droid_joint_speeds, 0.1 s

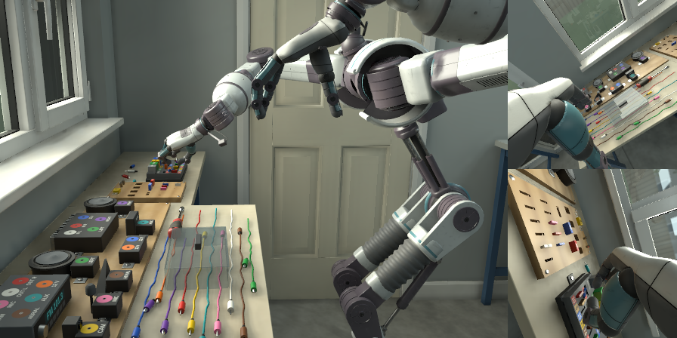R joints 127 50 -116 122 24 -71 58, 739 -210 68, 33 -47 -82, 89 44 11, 9, tips 24 37 133, 26 79 135, 9 55 93. L joints 102 131 -53 128 112 -63 3, 362 582 370, 0 0 -100, -100 0 0, 119, tips 22 14 152, 30 -130 154, 6 -130 154. Torso joints 388. Base. Camera 445 1503 487, 0 -97 -25, -100 0 0

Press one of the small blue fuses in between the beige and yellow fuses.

[0.12, -0.11, -0.29, 0.07, -0.40, 0.09, -0.38, 0.92, 0.000, 0.000, 0.000, 0.000, 0.000, 0.000, 0.000, 0.000, 0.000, 0.00, 0.01, 0.02, 0.01, 0.01, -0.01, 0.01, 0.00, 0.000, 0.000, 0.000, 0.000, 0.000, 0.000, 0.000, 0.000, 0.000, -0.004, 0.000, 0.000, 0.00]
